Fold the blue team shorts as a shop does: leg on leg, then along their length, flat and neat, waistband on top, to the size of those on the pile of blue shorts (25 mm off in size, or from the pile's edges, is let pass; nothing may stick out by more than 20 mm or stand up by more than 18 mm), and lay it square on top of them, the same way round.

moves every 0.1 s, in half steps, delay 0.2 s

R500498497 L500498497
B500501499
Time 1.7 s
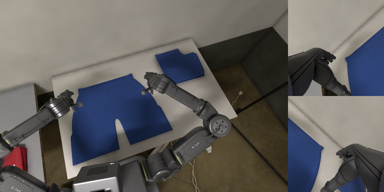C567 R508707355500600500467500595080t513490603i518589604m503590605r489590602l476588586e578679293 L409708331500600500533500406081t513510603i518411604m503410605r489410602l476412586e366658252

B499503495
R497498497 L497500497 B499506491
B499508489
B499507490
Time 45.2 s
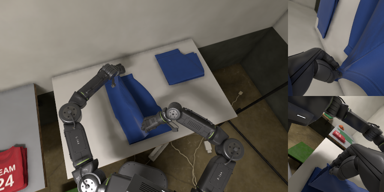C567 R506727297477596486407474475000t513531604i518542606m503544607r489538602l476540592e596698268 L460742395460585535415480451000t513467604i517454605m503458606r489461603l477461591e418690307

R540538512497498506500 L524520505498496504500
R540538512497500506500 L524520505498496504500
R539538510497500506500 L524522505498498504500
R539538510500500506500 L522520504498498504500
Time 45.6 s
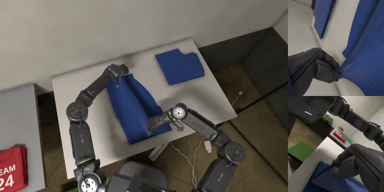C567 R513734300474595485408471474000t513531604i518542606m503544607r489538602l476540592e599704265 L464747396457584532417477450000t513467604i517454605m503458606r489461603l477461591e424692310

R539538510500498506500 L522520504498498504500
R539540510500498506500e509524486 L522522504498498504500
R536540510498498507500e505524490 L520522504498496504500
R536538510498500507500e505522490 L520522504498496504500
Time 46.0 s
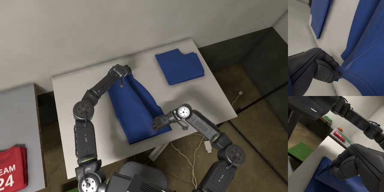C567 R520742302470594484409467474000t513531604i518542606m503544607r489538602l476540592e602710262 L468751398454584530418474449000t513467604i517454605m503458606r489461603l477461591e430695311

R535538509497500506500e502524493 L517520504498498504500
R535538509498500504500e500522494 L517520504498498504500
R532540509498500504500e497524497 L517522504497498506500
R532540509500498506500e496524498 L517522504497498506500
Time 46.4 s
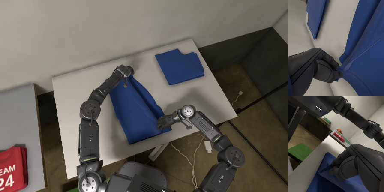C567 R527749304466592482411463474000t513531604i518542606m503544607r489538602l476540592e603714260 L471755399452583528420471448000t513467604i517454605m503458606r489461603l477461591e437697313

R529538509498498507500 L515520502498496504500
R528534507 L514520501498498504500
R522532507498500504500 L511516501498498504500
R520528504498500504500 L510516499498498504500
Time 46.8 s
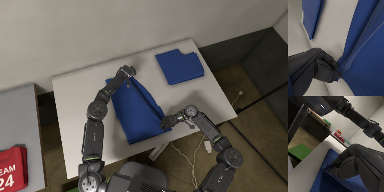C567 R533756306463591481413459474000t513531604i518542606m503544607r489538602l476540592e603718259 L474759400449582526421468447000t513467604i517454605m503458606r489461603l477461591e444701314

R515524502 L507512499
R513518502500500503500 L506510497500498503500
R508514500 L503508497
R506510500
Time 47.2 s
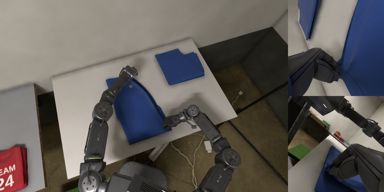C567 R536762308460590480414456474000t513531604i518542606m503544607r489538602l476540592e602722259 L477762401447581524423465447000t513467604i517454605m503458606r489461603l477461591e450704314

R503506500 L500502497
R501502499500500500500
hold
hold
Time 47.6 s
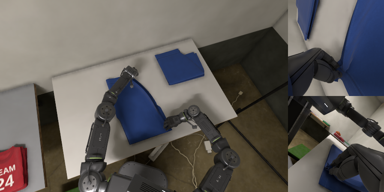C567 R538764308460589480414455474000t513531604i518542606m503544607r489538602l476540592e602723259 L477764401446581524423465446000t513467604i517454605m503458606r489461603l477461591e452705313

hold
hold
hold
R499498499 L497498494
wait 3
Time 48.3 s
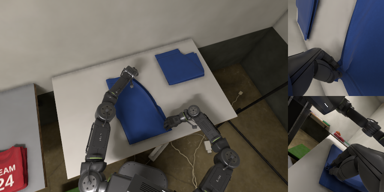C567 R538764308460589480414455474000t513531604i518542606m503544607r489538602l476540592e602723259 L477764401446581524423465446000t513467604i517454605m503458606r489461603l477461591e452706313

Rt507542472i496473484 L499496496499500501500t507459471
R499500499500498503500t504532482i497482491m501492494r499506501l499505501 Lt505469482i499516492m501507495r499494501l498494502
Rt501507496i500504499m500510499r499515502l497517502 L500498494t501495497i500496499m500489500r499485502l497484503
R500498497t499484501i500522500m500521499r500524501l500527500 Lt500518500i500481500m500480500r498474500l499474501
R501494499t499478501i500522500m499519499r499524500e498492504 L500496494t499524500i499478500m499477499r500480499l502476499
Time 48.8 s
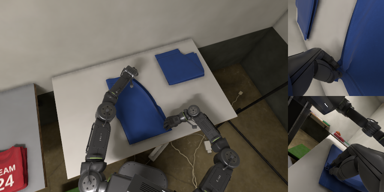C567 R537764308459589480415455474000t513531604i518543606m504544607r489539602l476541592e602723259 L477764401446581523424464447000t513467604i518454605m504458606r489461603l476460592e453706313

R504492499t500474501i498522498m499517499r501513499l502513498e500488506 L502492496t499527501i499480500m499482499r501488498
R507490502t500487500i499510499m500508499r501508498l502507498e500484506 L506488497t500513500i500492500r502492499l502493498
R510490502t500497499i499503499m500503499e500480508 L509488498t500504500i500499500m500497500l501497499
R514488504t500502500e501474507 L513488499t500499500
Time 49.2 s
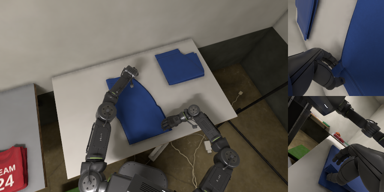C567 R538764308459589479415454474038t512514605i518565606m503565606r488565603l476566593e602722259 L477764401445581523424464447039t513486604i517433605m503435605r488437603l476433593e453706313

R518488505e501466510 L516488499
R521486505502504496500 L517486501502502496500
R524484505502506490500 L520484501503504492500
R522482504503508489500 L520480501506506489500
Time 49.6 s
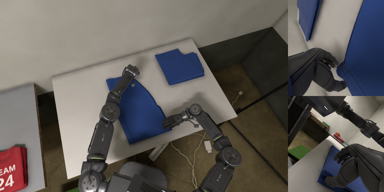C567 R540762309459589479415454474045t513511604i517568605m503568605r489568602l477570591e602718260 L479762402446581523424464447045t513490604i517432605m503432605r490432602l477430592e459706312

R522478507504508486500 L518476500506508489500
R519472507504508486500 L516470497506508489500
R517464509504508486500 L517464492505508488500
R509458513503508489500 L513458488505506488500
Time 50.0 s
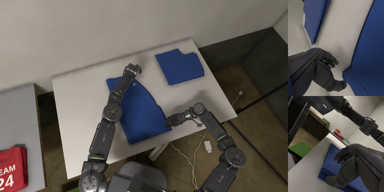C567 R545758311464592483411461477044t513511604i517568605m503568605r489568602l477570591e605712258 L484758404452583528419470449045t513489604i517432605m503432605r490432602l477430592e458705313

R503452516503508489500 L511454482505506488500
R495452518502508487500 L507450475505506488500e439460501
R489452521502508487500 L503452470505508488500e438456497
R483456523504508486500 L500456467504508486500e441466497
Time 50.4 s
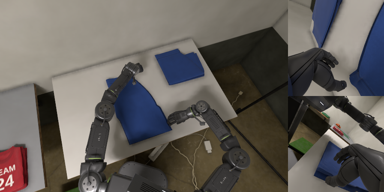C567 R547752313470594486407468481044t513511604i517568605m503568605r489568602l477570591e606708258 L487752403458585532416477451045t513489604i517432605m503432605r490432602l477430592e451700313

R481462520503508489500 L497464467504508486500e445474496
R485476513502506493500 L497476476e465486497
R493488504 L498488486e485498498
Le500504500
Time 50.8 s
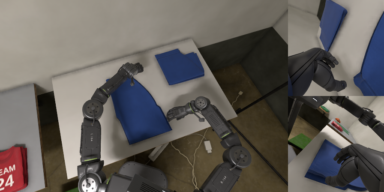C567 R545744318477597489404476485044t513511604i517568605m503568605r489568602l477570591e604702261 L488744398467587536412485455045t513489604i517432605m503432605r490432602l477430592e439693313

hold
hold
hold
hold
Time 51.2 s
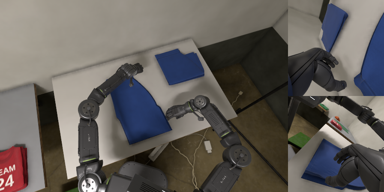C567 R544743319478597489404477486044t513511604i517568605m503568605r489568602l477570591e604701261 L488743397469587537411487455045t513489604i517432605m503432605r490432602l477430592e436692312

L500498500
hold
hold
L499500499
hold
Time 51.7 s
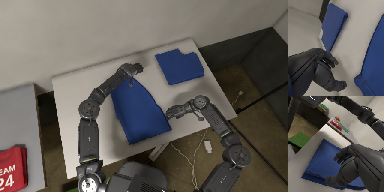C567 R544743319478597489404477486044t513511604i517568605m503568605r489568602l477570591e604701261 L488743397469588537411487455045t513489604i517432605m503432605r490432602l477430592e436692312

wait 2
B499498504
B496493514
B493486529
R500498494501500499500 B489478544
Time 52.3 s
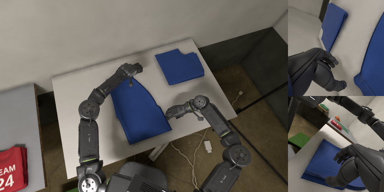C567 R543743319478597489404477484044t513511604i517568605m503568605r489568602l477570591e604701262 L485743396468588536412487454045t513489604i517432605m503432605r490432602l477430592e436692310

B486472556
B485468564
R503498497 B484466569
B484465571
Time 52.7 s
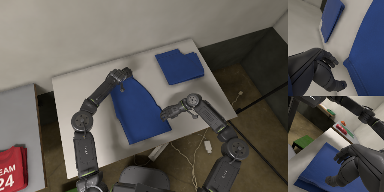C567 R535743317480597487407477472044t513511604i517568605m503568605r489568602l477570591e603701268 L468743387464588532419487443045t513489604i517432605m503432605r490432602l477430592e431692298

B484466569
B485469563
B487473553
L500498497 B490479541
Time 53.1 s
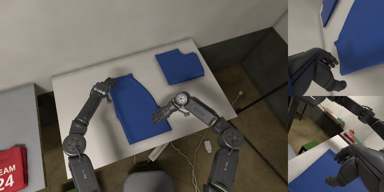C567 R524743314484597483415477453044t513511604i517568605m503568605r489568602l477570591e601701280 L444743367458588523433487427045t513489604i517432605m503432605r490432602l477430592e426692273

B494487527
B497495512
hold
hold
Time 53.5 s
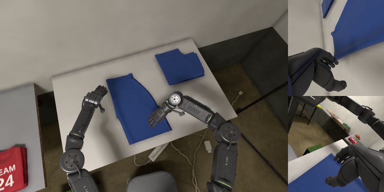C567 R519743311485597481421477444044t513511604i517568605m503568605r489568602l477570591e598701286 L433743355455587519441487420045t513489604i517432605m503432605r490432602l477430592e426692257

hold
hold
hold
hold
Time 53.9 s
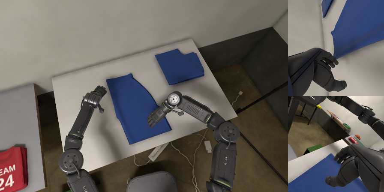C567 R519743311486597481420477444044t513511604i517568605m503568605r489568602l477570591e598701286 L433743355455588519441487420045t513489604i517432605m503432605r490432602l477430592e426692256

hold
R500498500500502500500t500495500i500505500m500505500r500505500l500505500 L502498496t500505500i500495500m500495500r500495500l500495500
R500498500500504500500t500489500i500510500m500510500r500511500l500509499 L503498494500498500500t500510500i500490500m500490500r500489500l500490498
R501500504501508499500 L506498492500496497500
R501500507501512499500 L510500491500494497500
R502500511501518499500 L512500489499490496500
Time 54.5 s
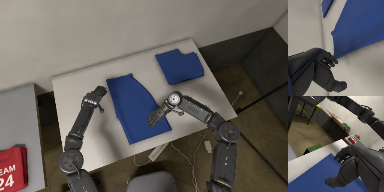C567 R519743311485597481420477445057t513505605i517575605m503574605r489575602l477577591e598701286 L433743355455588518442487420057t512495604i517425606m503426606r490425603l477423591e425692256

R502500514500522497500l500501500 L515500487499488496500
R503500519502528496500 L518500484499486493500
R502500523502532496500 L521500481498484491500
R502500526504536496500 L524500479498482491500
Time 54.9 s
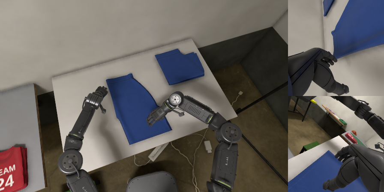C567 R519743313485597483414479453065t513500605i517578605m503578605r489578602l477579590e600701286 L435743354457589516446488417064t512499604i517422605m503422605r490421602l477420590e425691256

R501502528504538496500e512486495 L525502477498480491500
R501504528504540496500 L525502477499480490500
R501502528503540497500 L525502480498478489500e504492502
R501502528502540496500 L525502480498478489500e506488503
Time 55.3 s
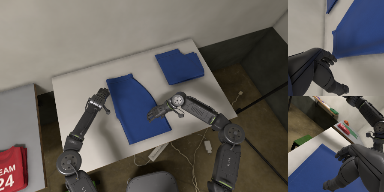C567 R519744318485598488406482472065t513500604i517578605m503578605r489579602l477579590e603699284 L439744350460591510455490412064t512499604i517422605m503422605r490421602l477420590e424689255

R501504528503540494500 L525502480498480491500
R500506527503540494500 L524504479499480490500
R499504525504538496500 L524504479499480490500
R499504525503538494500 L524506479499480490500
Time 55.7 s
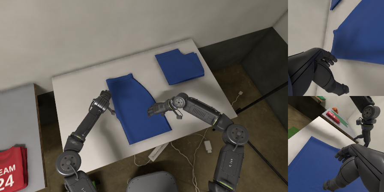C567 R519745324485599493401485496065t513500604i517578605m503578605r489579602l477579590e605696283 L444745347465594504466491406064t512499604i517422605m503422605r490421602l477420590e424687254

R499504525502538496500 L525506480499480490500
R499506525502538496500 L524506481499480490500
R497506524502538496500 L522508483499480490500
R496508522502536496500 L522508483499480490500
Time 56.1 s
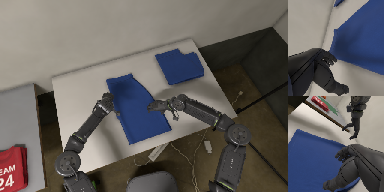C567 R519746329487599498403488520065t513500604i517578605m503578605r489579602l477579590e605692283 L448746343470596500478493403064t512499604i517422605m503422605r490421602l477420590e424686254

R496510522502536496500e474462504 L522510483502480490500
R496510522500536494500e467460505 L522510483502480490500
R496510522500536494500e467468505 L522510483502482490500
R496510522499536496500e469480507 L521512484503482489500e506498503
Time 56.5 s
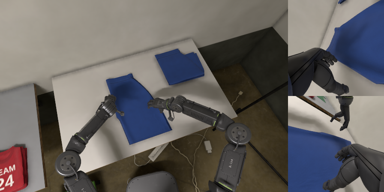C567 R519748334489599501410490542065t513500604i517578605m503578605r489579602l477579590e603687283 L453748341477597496490494401064t512499604i517422605m503422605r490421602l477420590e424686254

R496512522499536496500e470490508 L521512484505482490500e506498503
R495512521499534496500e471498510 L521512484505482490500
R493514519499534496500e473506511 L521514484503482492500
R493514519499534496500e471510513 L522514486503480492500
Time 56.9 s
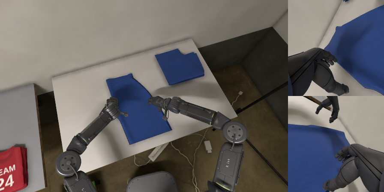C567 R518750339493600502421493561065t513500604i517578605m503578605r489579602l477579590e597682284 L457750338484599496501496400064t512499604i517422605m503422605r490421602l477420590e425685254

R493516519497536497500e468510513 L522516486505480490500
R495516518497536497500e467508511 L520516487505482490500
R493514517500534497500e470514511 L519516485505482490500
R492514515499532496500e473522511 L518514487503482492500
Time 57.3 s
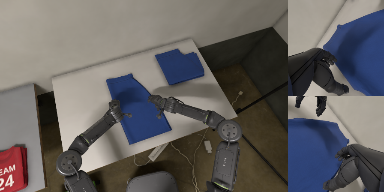C567 R517753343496600501436496576065t513500604i517578605m503578605r489579602l477579590e593683286 L461753336489599497513498401064t512499604i517422605m503422605r490421602l477420590e425686255

R493514517499530496500 L518514487503482492500
R495512515499528499500 L516512488503486492500
R495512512499524499500 L513512491502488493500
R495508507499518499500 L512508492503490494500
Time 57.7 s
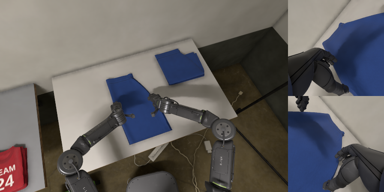C567 R516756346498600501453499588065t513500604i517578605m503578605r489579602l477579590e588685287 L464756334495600498524500403064t512499604i517422605m503422605r490421602l477420590e426687255

R497506506500514497500 L510506493502492496500
R498504504500510497500 L506504495500494497500
R500502503501508499500
R500502500500504500500 L502500496501498499500
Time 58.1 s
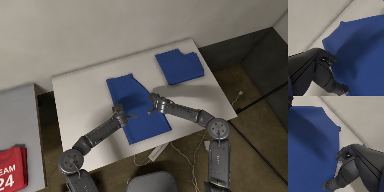C567 R515758348499600500464500593065t513500604i517578605m503578605r489579602l477579590e584687288 L466758333499600500531500405064t512499604i517422605m503422605r490421602l477420590e426689256

hold
hold
R500498497
hold
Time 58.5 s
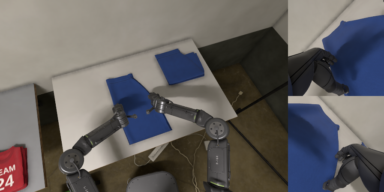C567 R515758349500600500468500595065t513500604i517578605m503578605r489579602l477579590e583687289 L467758332500600500533500405064t512499604i517422605m503422605r490421602l477420590e426689256

hold
R500500497 L500502500
R500502497 L500504500
R499508499 L500508500
R499512499 L500512500
R499514499503500500500 L500516500501500501500
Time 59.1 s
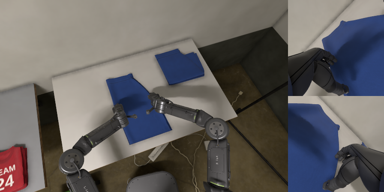C567 R515759349500600500467500595065t513500604i517578605m503578605r489579602l477579590e582687289 L467759332500600500532500405064t512499604i517422605m503422605r490421602l477420590e426689256

R499516499 L500516500
R499516499 L500514500
R499516501501500501500 L500516500
R499514501 L500516500
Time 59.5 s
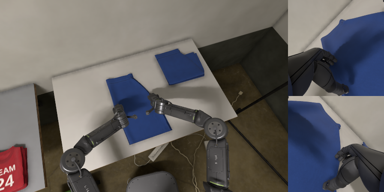C567 R514762349500600501468499595065t513500604i517578605m503578605r489579602l477579590e582689289 L467762333500600501532501405064t512499604i517422605m503422605r490421602l477420590e426691257

R499514499 L500516500501500501500
R499510499 L500510500
R500508497503500500500 L500506500
hold
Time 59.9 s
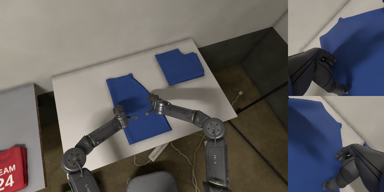C567 R514765350499600501467499595065t513500604i517578605m503578605r489579602l477579590e581691289 L467765333499600501532501405064t512499604i517422605m503422605r490421602l477420590e427693257

hold
L500500497
hold
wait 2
R501500499 L500502497
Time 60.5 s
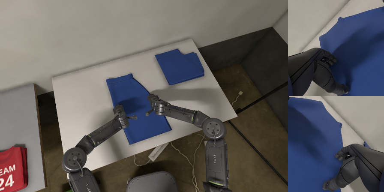C567 R514765350499600502467498595065t513500604i517578605m503578605r489579602l477579590e581691290 L467766333499600501532501405064t512499604i517422605m503422605r490421602l477420590e427693258

R501504499 L500504497
R500506497 L501506499
R499508499 L500506500
R499506499 L501506499
R501506499 L500506497
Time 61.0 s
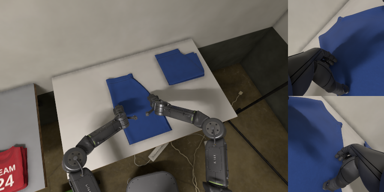C567 R514766350499600502467498595065t513500604i517578605m503578605r489579602l477579590e581692290 L467767333499600501532501405064t512499604i517422605m503422605r490421602l477420590e427694258

R500506497 L500506497
R501508499 L499506499m500499500
hold
Rt500501500 Lt500501501
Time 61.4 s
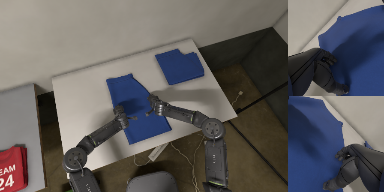C567 R514767350499600502467498595065t512500604i517578605m503578605r489579602l477579590e581693290 L467767333499600501532502405064t512499604i517422605m503422605r490421602l477420590e427695258

hold
L501506499
R500506497m500501501
Ri500500501 Lm501500500r500502500l500501501
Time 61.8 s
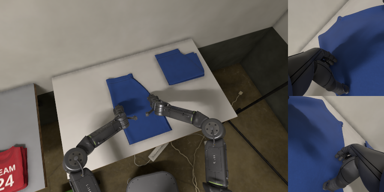C567 R514768350499600502467498595065t512500604i517578605m503578605r489579602l477579590e581693290 L467767333499600501532501405064t512499605i517422605m503422605r490421602l477420590e427695258

Lt501494500i500504500m500502500r500506500l500505502
R500506500 Lt501487500i500507500m500504500
Lt501482500i500510501m500506500
Rt501501500 L499506499t501486500i500507500r500504500l500503500
Lt501492500m500505500r500505500l500504500
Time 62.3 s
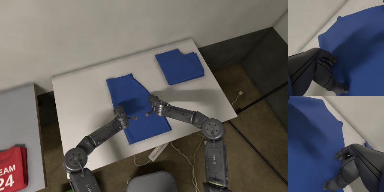C567 R514767350499600502468498595065t512500604i517578606m503578606r489579602l477579590e580693290 L467767333499600501533501405055t512494605i517427606m503425605r490427602l477425592e428695258

Ri500500499 Lt501497499r500505500l500505500
Rt501501501 Lt500499499i500502500m500504500r500506500l500505500
Li500502500m500504500r500505500l500505500
Rt501502501 Lm500504500r500504500l500504500
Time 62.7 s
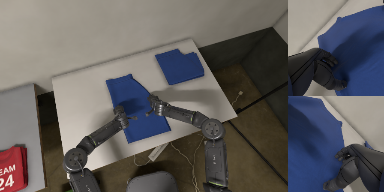C567 R514768350499600502468498595065t512500604i517578605m503578606r489579602l477579590e580693290 L467767333499600501532501405048t513490605i517430605m503428605r490431602l477430592e427695258

Lt500499500m500504500r500503500l500503500
Li500502500l500502500
hold
Lt500499500r500501500l500501500
Rt501502500
Rt500504500i500493501m500496500r500494500l500495501 Lt500490499i500506499m500505499
Lt502474495i500514498m500510498
Rt500505500i500494500m500495500r500494500l500495501 Lt504459486i500523495m500514497r499501500l500501500
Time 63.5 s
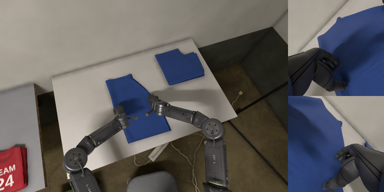C567 R514767350499600502468498595065t512500605i517578605m503578606r489579602l477579590e580693290 L467767333499600501532502405047t513491604i517432605m503430605r490437602l477436592e427695258

Ri500496500m500495500r500495500l499497500 Lt505458481i500525493m500515497r499504500l500504500
Rt500505500m500495500r500495500l499499499 Lt504470484i499522493m501514497r500508500l500508500
Rt500506500i500495500m500495500r500495500l499501499 L500506497t502479489i499522493m501512498r500509500l500509500
Rt500506500m500495500r500495500l499502498 Li499523492m501512497r500507500l500507500
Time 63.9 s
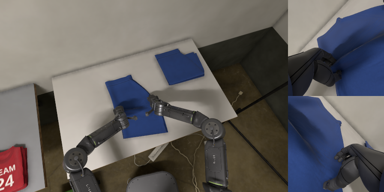C567 R514768350499600502468498595059t513501604i517572605m503573605r489572602l478570593e580693290 L466768334499600501532502405007t515463598i518444604m503443603r489439602l477437592e427695258

Rt500506500i500495500m500495500r500495500 Lt502481489i499524491m500512497r500506500l500505500
R501506499t500506500i500495500m500495500r500495500 Lt501478487i498525490m500513496r500506500l500505500
Rt500506500i500495500m500495500r500495500l500507499 L500506497t501477486i497525490m500513495
Rt500507500i500495500m500495500r500495500l500506500 Li498526489m500513495l500503500
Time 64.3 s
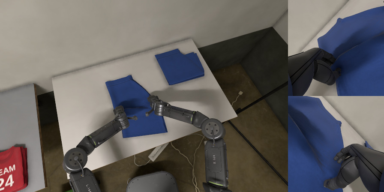C567 R514767350499600502467498595052t513504604i517568605m503569605r489566602l477569593e580693290 L467767334499600502532502405003t517460598i519444605m504446604r489447603l476446592e427695258

Ri500495500m500495500r500495500 Lt501476485i499527489m500514495r500504499l501503500
Rt499507500i500494500m500495500r500496500 Lt501476484r500505499
Ri500494500m500495500r500496500 Lm501514494
Rt499506500i500494500m500494500r500496500 Lt502474483i498528488m502514494r501504499l500502500
